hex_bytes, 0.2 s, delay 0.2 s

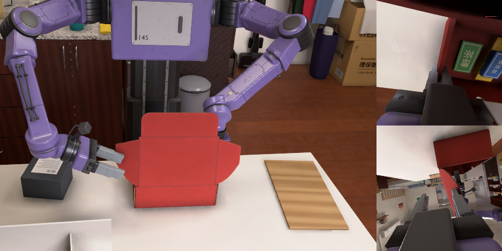R -141 706 957, 90 42 14, -15 -1 99, 61. L 127 810 1114, 0 100 -1, -99 -1 -15, 13. Base. Camera 873, 4 51 86, 100 -7 0

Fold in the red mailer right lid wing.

7897F38F6800800800580800800800800800800FEC800800800
